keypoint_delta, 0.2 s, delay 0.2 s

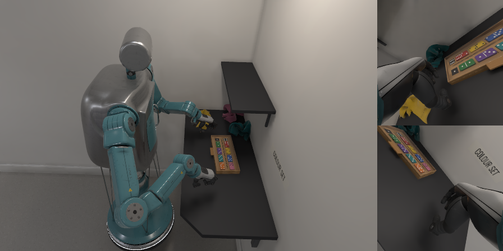R 96 888 684, 0 100 0, 97 0 23, 23, tips 16 21 106, 16 73 108, 6 44 74. L 140 901 1103, 10 99 3, -94 11 -31, 23, tips 17 -21 106, 17 -73 107, 6 -44 74. Base. Camera 961, 2 61 79, 100 -3 0

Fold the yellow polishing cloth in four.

R500500500495500499504500501t500500500i500500500m500500500 L499496542488499495494502505t500500500i500500500m499501501
